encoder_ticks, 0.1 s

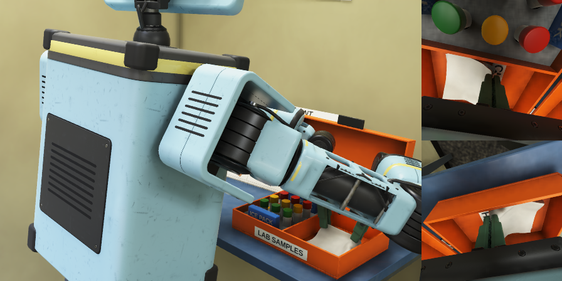R joints 66 41 -68 87 80 -74 -50, 495 -200 59, 3 33 -94, -100 1 -3, 2. L joints 95 -10 -115 54 104 -60 -29, 497 -102 59, 3 -15 -99, 100 0 3, 3. Torso joints 511. Base. Camera -537 -803 636, 64 72 -28, 75 -66 2
2804,2519,1276,3043,2954,1201,1479,2,3125,1939,741,2661,3233,1368,1716,3,511,0,0,2048

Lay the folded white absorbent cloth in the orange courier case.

2803,2499,1273,3000,2955,1204,1453,1,3098,1922,749,2596,3239,1358,1672,1,511,0,0,2048
